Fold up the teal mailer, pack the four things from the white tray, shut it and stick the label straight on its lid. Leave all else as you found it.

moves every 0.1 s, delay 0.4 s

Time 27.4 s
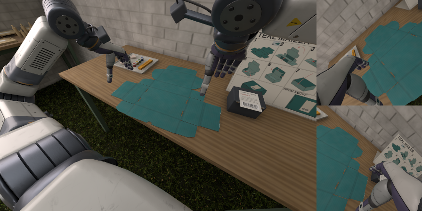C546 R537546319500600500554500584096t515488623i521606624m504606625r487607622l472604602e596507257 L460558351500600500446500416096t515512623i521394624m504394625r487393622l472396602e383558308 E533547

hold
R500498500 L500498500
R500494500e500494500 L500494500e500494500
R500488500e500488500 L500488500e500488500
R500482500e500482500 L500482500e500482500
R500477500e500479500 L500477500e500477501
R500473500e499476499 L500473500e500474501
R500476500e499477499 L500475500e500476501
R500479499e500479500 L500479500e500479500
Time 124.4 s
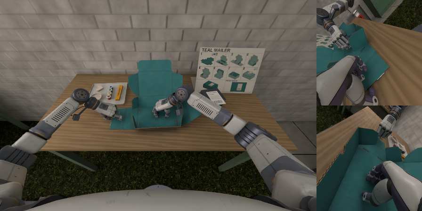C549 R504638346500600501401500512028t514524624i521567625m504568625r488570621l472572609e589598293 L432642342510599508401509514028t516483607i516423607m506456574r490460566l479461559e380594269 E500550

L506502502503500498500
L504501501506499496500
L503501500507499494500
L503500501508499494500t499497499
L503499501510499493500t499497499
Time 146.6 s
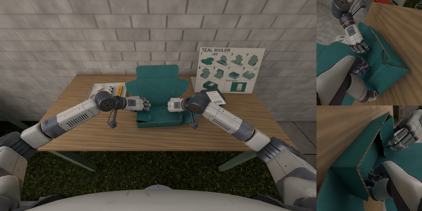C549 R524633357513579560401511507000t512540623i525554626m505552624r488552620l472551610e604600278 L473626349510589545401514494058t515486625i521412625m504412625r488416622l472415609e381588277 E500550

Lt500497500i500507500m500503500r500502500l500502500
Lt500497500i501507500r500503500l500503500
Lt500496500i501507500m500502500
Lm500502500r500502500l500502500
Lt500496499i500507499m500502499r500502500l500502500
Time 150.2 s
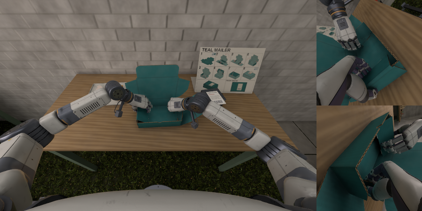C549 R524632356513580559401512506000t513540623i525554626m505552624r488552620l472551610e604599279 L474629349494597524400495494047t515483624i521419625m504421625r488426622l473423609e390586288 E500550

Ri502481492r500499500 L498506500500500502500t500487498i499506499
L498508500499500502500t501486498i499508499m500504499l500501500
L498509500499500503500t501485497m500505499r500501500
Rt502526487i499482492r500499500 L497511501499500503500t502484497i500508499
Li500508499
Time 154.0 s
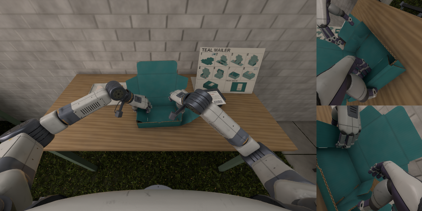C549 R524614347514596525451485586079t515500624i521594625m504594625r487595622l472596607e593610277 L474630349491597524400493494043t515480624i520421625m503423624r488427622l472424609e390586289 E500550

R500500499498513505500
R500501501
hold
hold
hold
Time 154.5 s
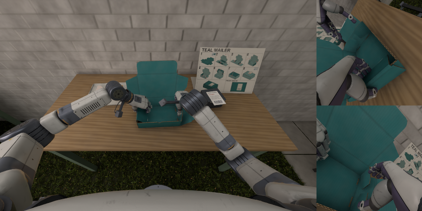C549 R525613344501599514503486599079t515500624i521594625m504594625r487595622l472596607e580617275 L474630349491597524400493494043t515480624i520421625m503423624r488427622l472424609e390586289 E500550

hold
R500502503
hold
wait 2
Rt500499500i500502499m500501500
Rt500490499i500511496m500507498r500503499
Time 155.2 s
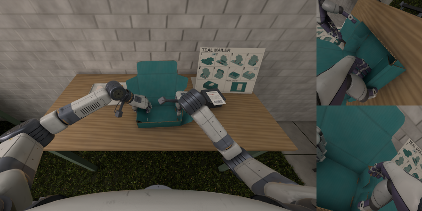C549 R525613344501599513506487599079t515500624i521594625m504594625r487595622l472596607e579617276 L474630349491597524400493494043t515480624i520421625m503423624r488427622l472424609e390586289 E500550

Rt500478494i500521492m500514496r500512497l499506497
Rt501472488i500529486m500524491r500523492l498517490
Rt501475485i500521488m500524488r501526489l498524482
Rt500485487i500515489m500522487r500523487l498523481
Rt500494493
Rt500498497r500507494
Rt500499499l499504495
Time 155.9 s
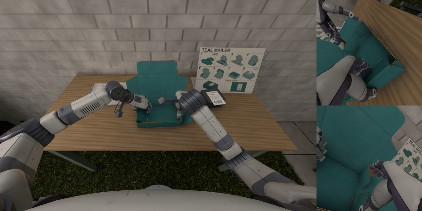C549 R525613344501599513506487599096t515479619i521615618m504608621r487607618l472601604e579617276 L474630349491597524400493494043t515480624i520421625m503423624r488427622l472424609e390586289 E500550

R501507501500498500500t500501501i500499501m500499501r500500501l500501498
R505518500501496500500t500504503i500497502m500497501r500499501
R506525500501496500500t500501501i500499501m500499500
R504525500501497500500t500504503i500498502m500499501
R501521501t500499499i500500501m500501500
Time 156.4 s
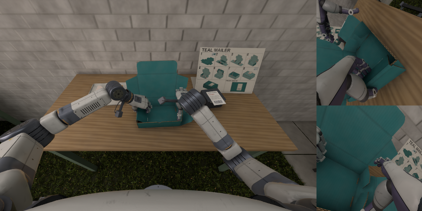C549 R525613344501599513506487599096t515464607i521630607m504630608r488630605l470623586e579617276 L474630349491597524400493494043t515480624i520421625m503423624r488427622l472424609e390586289 E500550

R500516501
R500511502 L499508501500500501500i501508500m500506499
R500508502i500500499 L500505500501500499500e497499498
Rt500499499i500495503m500495504r500496504l500499502 L501502500502500497500t502492499i500504500m500503499
R499502502499500500500i500495504 L501499500502500496500t499500500i499500500m500499500
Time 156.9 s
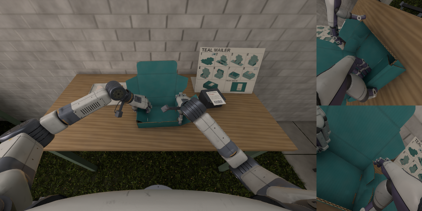C549 R527623344500599515501485599096t515467609i521627609m504629610r488629606l471621588e584620268 L474630349491597524400492494043t515480624i520421625m503423624r488427622l472424609e390586289 E500550

R499501501499499500500m500495504r500495504l501497504 L502498500502500496500t500502500i499498499m500497500r500498500l500498500
R499500501i500497503m500496504r500495504 L502497500501500497500
R499499500500498500500i500496504m500496504r500495504l501496504 L501498500500500498500i500499500m500499500r500498500l500498500
R499499499499498500500i500495504m500495504r500495504 L500499501500500499500m500501500
R499500499499498500500i500494504m501494504r500495504l500497503
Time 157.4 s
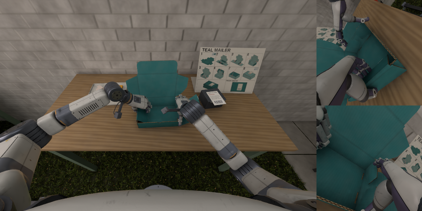C549 R527625344500599514501486599096t515463606i521624611m504625612r488626609l471620589e584620267 L474629349495596527400497494044t515481624i521420625m503424624r488427622l472424609e389586287 E500550

R499500499499498500500i500498501m501498501 Lt500497500
R499501499499498500500t500508506i500494502m501495501r500495503l500496503 Lt500496500
R499501499498498500500t500516511i500489504m500492502
R499500499498498500500t500516510m500492502l500498502
R499500500499498500500t500509505i500496502m500496502 Lt500496499i501501500
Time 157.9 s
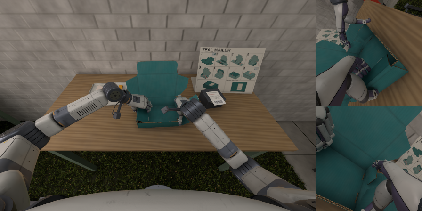C550 R526625344500599513498487599096t515464606i521618617m503622616r488619615l472615594e584620267 L475629349499596528400500494049t515485624i520418625m503422624r488425622l472422609e388586286 E500550

R499500500499499500500t500502501i500498502m501495503r500495503l500495504 Lt499496499
R500500500499499500500t500502502i500498502m501495504r500494504l500494504 Lt499496499
Rt500505503i500495503m501494504r500497502l500497502
Rt500508503i500494502m500493503
Rt500510503i500493503m500492503r500495501l500497502
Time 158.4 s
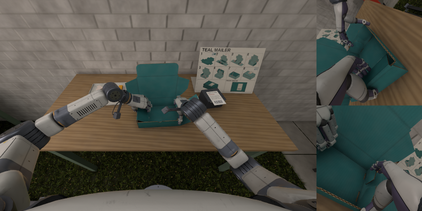C550 R526624343499599512495488599096t515479617i521607621m503616618r488614617l472611597e585619268 L475629349498596528400500494048t515483624i520418625m503422624r488425622l472422609e388586286 E500550

Rt500513504i500491504m500488505r500490501l500493504
R500502500498500500500t500513503i500492503m500488504 Li499502499
R500503500i500494502r500494500l500495503 Lt499496499
Rt500504501i500501499m500497500r500501500l500499500
Rt501490499i500515495m500507499r500509499l500507496 Lt500497500
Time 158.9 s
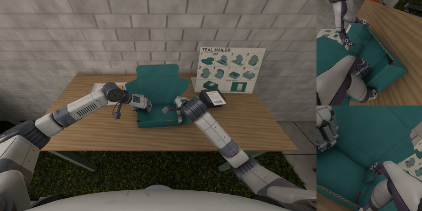C550 R526624343499599512494488599096t515485620i521601625m504612622r488609621l472606601e585619268 L475629349498596528400500494047t515483624i521418625m503422624r488425622l472422609e388586286 E500550

Rt501487498i500514495l500508495
Rm500505499r500507499l499509495
Rt500497499i500508497l500504498 Li501502501
Rt499501500l500503498 Lt500498500
Rl500500499 L500500499
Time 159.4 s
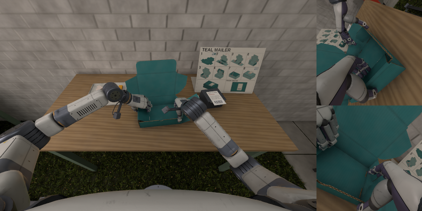C550 R526625343499600510494490599088t515495623i521594628m504603625r488601621l472599605e585619268 L475629349498596527400500494046t515481623i520418624m503422624r488425622l472422609e388586286 E500550

R501500499
Lt500499500i500501500
Rl500500501
hold
hold
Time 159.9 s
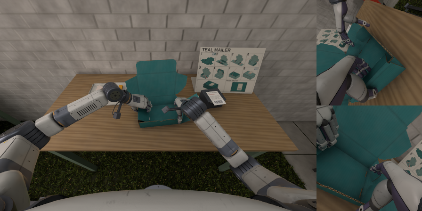C550 R526624343499600510494490599096t515485621i521606624m504609624r488609620l472607600e585619268 L475628349498596528400500494045t515481624i520419625m503422624r488425622l472422609e388586286 E500550

L500500499
R500500499 Lt500499500
Rl500501499 L500501499t501500500
Lt501500500
Lt500500499
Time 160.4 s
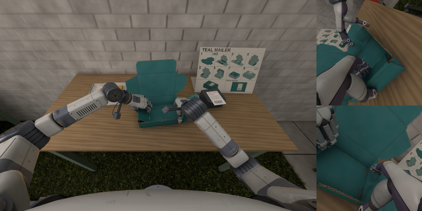C550 R526624342499600510494490599096t515485621i521606624m504609624r488610620l472607601e585619268 L475628348498596528400500494046t515481624i520419625m503422624r488425622l472422609e388586286 E500550

Lt499500500
Rl500502499
hold
R500499500 L499500499i500501499
R500499499l499502499
L500500499
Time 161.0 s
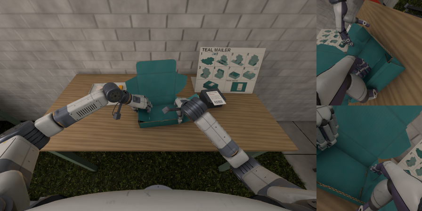C550 R526624342499600510494490599096t515485621i521606624m504609624r488610620l472604602e585619268 L475629348498596528400500494046t515482624i520419625m503422624r488425622l472422609e388586286 E500550

Lt501500500
hold
Li501500501
R500499500t500496498i501507496m500504497r500505497l500504497
R501493501501500505500t500488494i500517488m500515489r500514490l499514487
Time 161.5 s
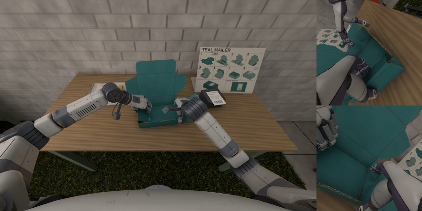C550 R526624342499600510494490599096t515485621i521606624m504609624r488610620l472607600e585619268 L474629348498596527400500494047t515482624i520419624m503422624r488424622l472422609e387586285 E500550

R502487502501501510500t502482488i500519487m500513490r500518487
R504489503500502514500t501486490m500510492 Li500501500
R504495504500502516500t499492493i500508494m500507495
R504499505501501518500t499497497i500503497
R505501505501501518500t500499498l499503496
R505501504501502518500
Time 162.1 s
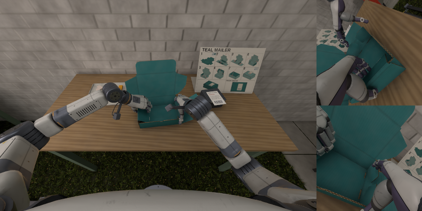C550 R526622342493599511495489599096t515474616i521620616m504621615r488622612l471617593e586619267 L475628348498596528400500494047t515483624i521418625m503422624r488424622l472422609e388586285 E500550

R505502504500502518500 Lt500499500
R504502504500502517500l499503496
R504503505501502517500
R503507504501502516500
R504513503501501515500l499503496 Lt500498499i499501499
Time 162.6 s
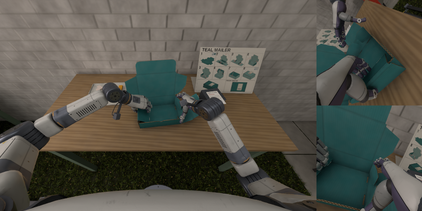C550 R527620345461591512502488599096t515466608i521627609m504628610r488629607l471619590e588622258 L475628348498596527400500494047t515483624i521418625m503422624r488425622l472422609e387586285 E500550

R502513502501501509500
R501511501
R500508500l499503496 Li500501500
R500508500499500500500t499502503i500498502m500498502r500498502l500501499 Li500501501
R499507500499499500500t498502502i500498501m500499500
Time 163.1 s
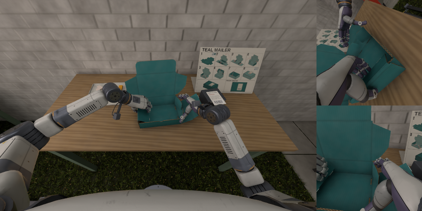C550 R528623347438577514508488599096t515466608i521627609m504628610r488629607l471620589e589624248 L475628348498596527400500494047t515482624i520418624m503422624r488424622l472422609e387586285 E500550

R499505499499498500500t497508506i500495503m500497501r500496503l500499501
R500502499499498500500t497505503i500498501m500499500r500495504l501497503 Lt499499500i501501500
R500501498 Li501501500
R500500499499498500500 Lt500498501
R500500499t498503502i500499501m500499502r500498501
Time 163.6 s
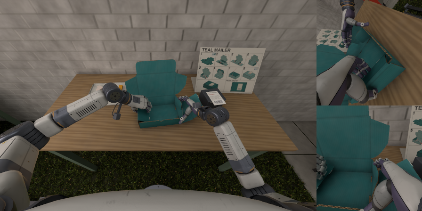C550 R528626347436576513508489599096t518465608i521625610m504626611r488627609l471621588e589625246 L475628348498596528400500494047t515482623i520418625m503422624r488424622l472422609e388586286 E500550

R500500499499498500500l500501499
R499500498499498500500m500498501
R500500499498497500500t500502501i500498501m501497501r500498501l499500500
R500500499t500503502 L500501500
R500500499498498500500t500503502i499498501
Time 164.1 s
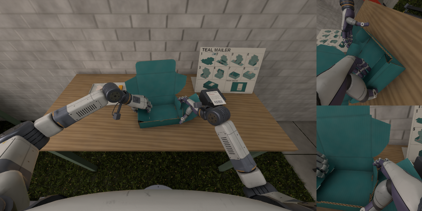C550 R528626346436576510505491599096t516469611i521624612m504626612r488622612l472617593e590624247 L475628348498596528400500494047t515482624i520418625m503422624r488424622l472422609e387586285 E500550

R499500499498498500500t500501501i499499501l500501499 Lt500499499
R500500501498498500500t500501501m500498501
R500500502498499500500t500502501i499499501l500501499
R501500503498500500500t500503502i499498501m500497502r500499501
R500500503498501500500t500504502i499498501
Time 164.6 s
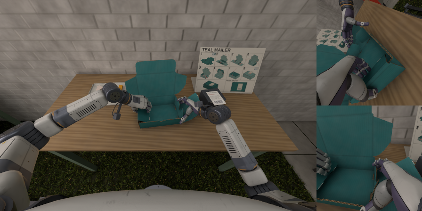C550 R528626345436576505501494600096t515473614i522622613m504625612r488620613l471615594e592623248 L475628348498596528400500494046t515482625i520418625m503422624r488424622l472422609e387586285 E500550

R500500503t499500500i499500500m501499501
R500499502t499500500i499500500m501498501r500499501l500499500
Rt500501501i499498501m501497502r500498502l500498501
R500500501t500504502i499497502m501496503r499497502
R500500501t500505503i499497502m501496503l499500500 Lt500499500
